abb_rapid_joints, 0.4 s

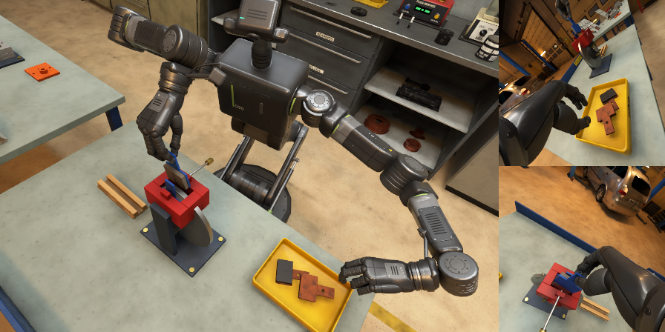R joints 139 13 -90 80 -91 86 -101, 560 31 356, 3 17 -98, 99 -13 1, 0, tips 16 40 123, 23 54 125, 6 53 125, -10 43 56, -22 42 51. L joints 80 74 -53 55 135 -95 -83, 495 507 141, 14 -34 -93, -35 86 -37, 21, tips 15 -29 124, 24 -65 125, 6 -65 125, -10 -40 66, -21 -39 60. Torso joints 147. Base. Camera 882 351 828, -62 -25 -74, -48 87 10
T_ROB_R: MoveAbsJ [138.9,13.0,-90.1,79.7,-90.8,85.6,-101.3], vmax, fine, tool0;
T_ROB_R: g_MoveTo 0.0;
T_ROB_R: Set_thumb [15.7,40.4,123.3];
T_ROB_R: Set_index [23.3,53.8,125.1];
T_ROB_R: Set_middle [6.2,52.8,125.0];
T_ROB_R: Set_ring [-10.3,42.8,55.6];
T_ROB_R: Set_little [-22.0,42.2,50.8];
T_ROB_L: MoveAbsJ [79.9,74.3,-52.8,54.8,135.2,-94.7,-82.6], vmax, fine, tool0;
T_ROB_L: g_MoveTo 20.6;
T_ROB_L: Set_thumb [14.8,-28.9,124.3];
T_ROB_L: Set_index [23.6,-64.5,125.1];
T_ROB_L: Set_middle [6.4,-64.5,125.0];
T_ROB_L: Set_ring [-9.9,-40.3,65.9];
T_ROB_L: Set_little [-21.5,-39.4,59.7];
Set_torso [147.5];
Set_base [0.0,0.0,0.0];

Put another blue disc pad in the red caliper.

T_ROB_R: MoveAbsJ [137.8,14.1,-90.1,82.0,-91.4,84.1,-101.3], vmax, fine, tool0;
T_ROB_R: Set_thumb [23.3,86.7,90.4];
T_ROB_R: Set_index [17.4,28.1,110.8];
T_ROB_R: Set_middle [3.8,27.7,107.9];
T_ROB_R: Set_ring [-10.4,43.1,55.3];
T_ROB_R: Set_little [-21.5,41.7,51.2];
T_ROB_L: Set_thumb [14.7,-29.0,124.3];
T_ROB_L: Set_index [23.7,-65.2,124.9];
T_ROB_L: Set_middle [6.4,-65.3,125.0];
T_ROB_L: Set_ring [-9.9,-40.3,66.0];
T_ROB_L: Set_little [-21.3,-39.5,59.3];
